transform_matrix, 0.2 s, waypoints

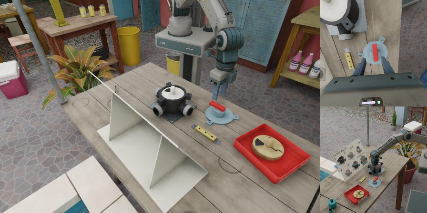R 558 455 113, -1 0 -100, -97 26 1, 45. Camera 1201 612 581, -63 -44 -65, -55 83 -3
matrix: -0.260 -0.965 -0.011 0.558 -0.965 0.260 -0.004 0.455 0.006 0.009 -1.000 0.113; gripper: 0.045

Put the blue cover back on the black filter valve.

matrix: -0.245 -0.969 -0.009 0.554 -0.969 0.245 -0.007 0.468 0.009 0.007 -1.000 0.105
